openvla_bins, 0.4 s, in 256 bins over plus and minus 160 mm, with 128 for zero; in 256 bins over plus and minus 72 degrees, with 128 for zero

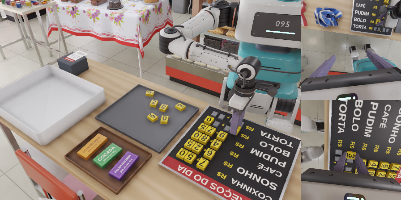R 321 104 958, 5 79 61, -59 52 -62, 35. L 594 -152 829, 4 79 61, -93 -19 31, 128. Base. Camera 1573, -5 -79 -61

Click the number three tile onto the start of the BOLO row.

128 138 136 128 128 128 49 128 128 128 128 128 128 255 128 128 128
